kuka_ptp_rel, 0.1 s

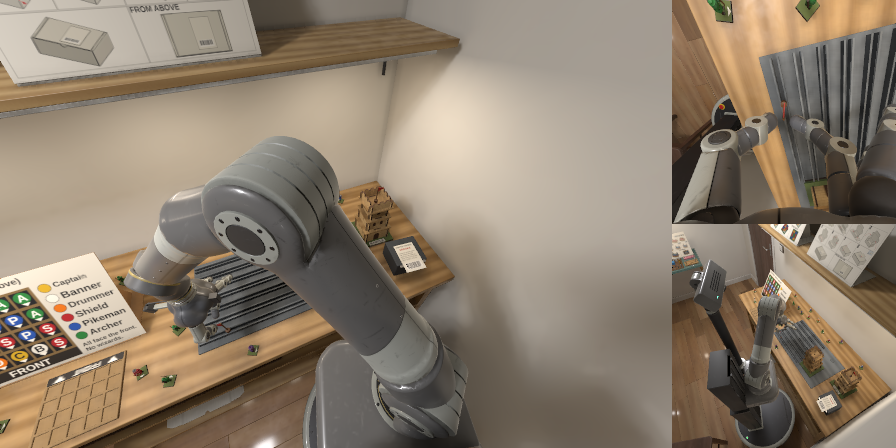R joints -55 30 13 107 -22 50 57, 274 479 946, 0 1 -100, 100 5 0, 16, tips 0 -21 176, 30 124 157, 0 18 178, -30 125 157. Torso joints 781. Base. Camera 17 150 1646, 64 -5 -77, -8 -100 0

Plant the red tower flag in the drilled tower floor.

PTP_REL {A1 -0.13, A2 0.31, A3 -0.06, A4 -0.04, A5 -0.01, A6 -0.31, A7 0.24}
GRIP(16.4)
